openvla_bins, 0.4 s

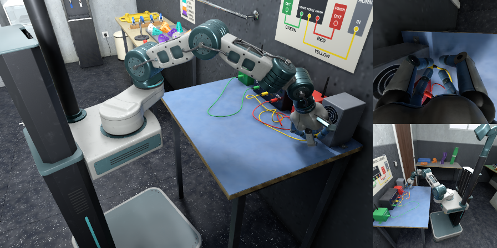R 443 39 896, 50 58 65, -82 6 57, 25, tips 0 -18 158, 26 0 158, 0 26 158, -19 0 158. Base. Camera 614, -4 -81 -58

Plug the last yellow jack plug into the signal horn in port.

111 117 112 128 128 128 38 128 128 128 128 128 128 128 128 128 128 128 128 128 128 128
